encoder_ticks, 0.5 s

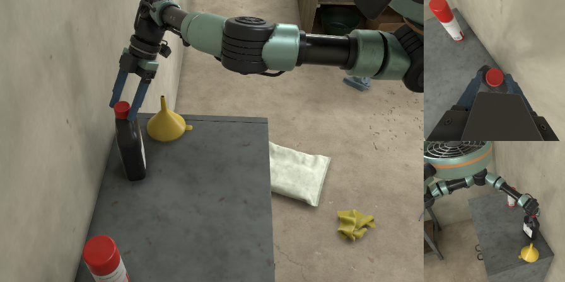R joints 35 98 111 69 108 86 67, 403 -468 217, 57 6 -82, 11 -99 0, 54. Torso joints 746. Camera 703 183 910, -43 -48 -76, -74 67 0
2445,3160,3315,2838,3279,3022,2808,54,746

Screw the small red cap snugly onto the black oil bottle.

2446,3160,3315,2838,3278,3022,2809,17,746
